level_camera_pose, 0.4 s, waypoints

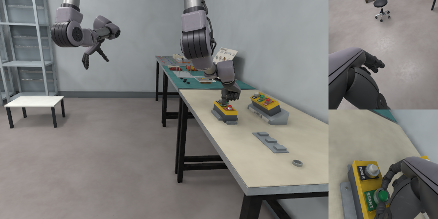R 334 347 1079, 0 100 0, 62 0 79, 14, tips 15 26 109, 22 64 109, 5 45 63, -12 43 56, -28 40 51. L -375 188 1274, 23 92 33, 95 -28 13, 96, tips 15 12 123, 26 -105 124, 5 -106 125, -16 -106 122, -40 -102 103. Base. Camera 1211, 1 34 94, 100 -4 0
R583587520500600500562500579014t500500500i500500500m500500500r500500500l500500500 L406547568523592533595472513096t500500500i500500500m500500500r500500500l500500500 B500500500

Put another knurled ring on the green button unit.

R583587519499600500597501526000t501505498i499493497m500500501r500499500
